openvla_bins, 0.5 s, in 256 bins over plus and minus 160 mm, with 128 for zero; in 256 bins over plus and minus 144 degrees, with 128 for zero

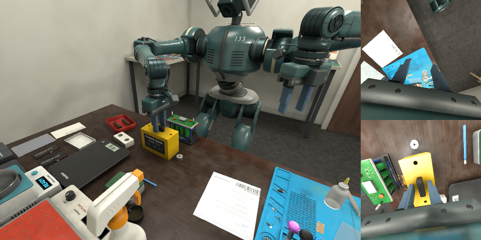R -77 25 640, -1 88 48, -57 39 -72, 30. L 315 -36 491, -1 87 49, 97 -12 23, 50. Base. Camera 436, 0 -88 -48

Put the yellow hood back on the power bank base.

128 128 128 128 128 128 16 128 128 128 128 128 128 117 128 128 128
